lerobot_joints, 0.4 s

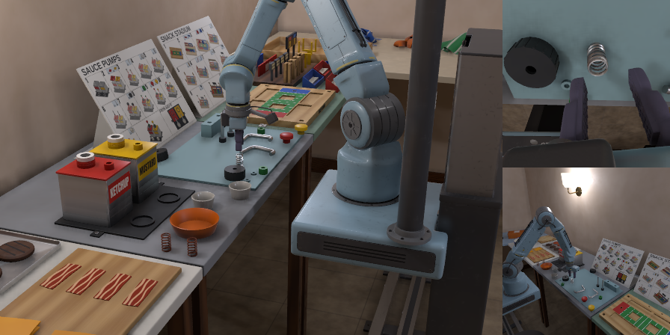R joints 39 33 26 129 -43 29 -7, 430 -127 67, 0 -1 -100, 26 -96 1, 36. Torso joints 513. Base. Camera -178 1432 688, 32 -87 -38, -94 -34 -1
{"j1.pos": 39.1, "j2.pos": 32.8, "j3.pos": 25.6, "j4.pos": 128.5, "j5.pos": -42.8, "j6.pos": 29.3, "j7.pos": -7.3, "grip.pos": 49, "t1.pos": 512.8, "forward.pos": 0.0, "left.pos": 0.0, "turn_left.pos": 0.0}

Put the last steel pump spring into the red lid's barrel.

{"j1.pos": 36.1, "j2.pos": 36.9, "j3.pos": 21.6, "j4.pos": 128.3, "j5.pos": -44.7, "j6.pos": 24.4, "j7.pos": -3.5, "grip.pos": 49, "t1.pos": 512.8, "forward.pos": 0.0, "left.pos": -0.2, "turn_left.pos": 0.0}
